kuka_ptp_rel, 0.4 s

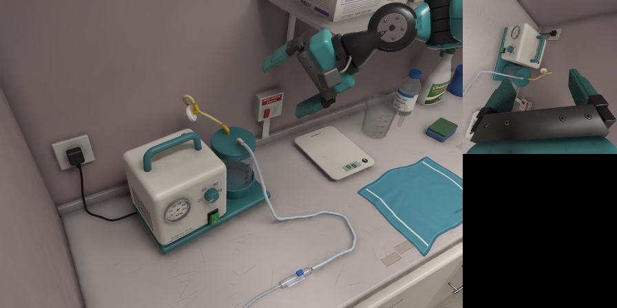R joints 53 20 100 -45 21 66, 669 -389 468, 77 8 -64, 64 1 77, 94. Torso joints 882. Camera 607 189 818, 20 -72 -67, -96 -28 2

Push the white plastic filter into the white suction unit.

PTP_REL {A1 0.43, A2 14.02, A3 -3.66, A4 -4.32, A5 -23.16, A6 23.48}
GRIP(66.0)
